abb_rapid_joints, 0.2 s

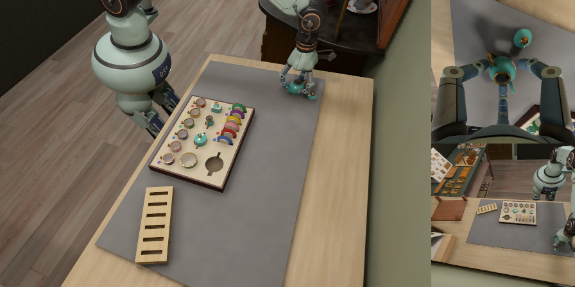R joints 0 52 64 0 57 103, 625 -1 47, -1 0 -100, -23 -97 0, 57, tips 0 -36 147, 32 18 147, -32 18 146. Torso joints 280. Base. Camera 658 -758 682, -28 53 -80, 93 36 -8
MoveAbsJ [0.2,52.5,63.9,0.3,56.5,102.6], vmax, fine, tool0;
g_MoveTo 56.8;
Set_thumb [0.0,-35.8,146.7];
Set_index [32.0,18.2,146.5];
Set_middle [-31.7,18.2,146.4];
Set_torso [280.3];
Set_base [0.0,0.0,0.0];

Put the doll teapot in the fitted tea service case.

MoveAbsJ [0.2,52.6,64.0,0.3,56.3,102.6], vmax, fine, tool0;
g_MoveTo 48.9;
Set_thumb [0.0,-30.8,146.7];
Set_index [28.0,16.2,146.5];
Set_middle [-27.7,16.2,146.4];
